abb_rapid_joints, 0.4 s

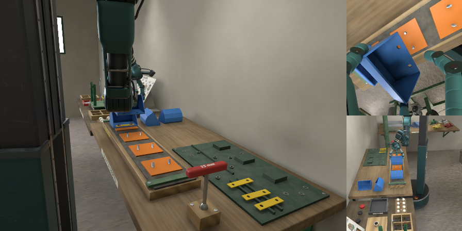R joints -92 24 116 -29 -107 -151, 117 419 1051, 0 0 -100, -70 -71 0, 121, tips 0 -78 153, 43 25 157, -69 40 152. Torso joints 768. Base. Camera 107 -558 1242, 20 95 -26, 98 -19 4
MoveAbsJ [-91.9,24.2,115.5,-29.0,-107.2,-150.5], vmax, fine, tool0;
g_MoveTo 121.2;
Set_thumb [0.0,-77.5,152.7];
Set_index [43.0,24.8,156.7];
Set_middle [-68.9,39.8,152.4];
Set_torso [767.5];
Set_base [0.0,0.0,0.0];

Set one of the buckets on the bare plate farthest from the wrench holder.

MoveAbsJ [-91.9,23.5,115.3,-28.9,-106.3,-150.1], vmax, fine, tool0;
g_MoveTo 106.2;
Set_thumb [-2.0,-60.5,155.8];
Set_index [42.8,24.5,156.7];
Set_middle [-37.8,30.8,156.4];
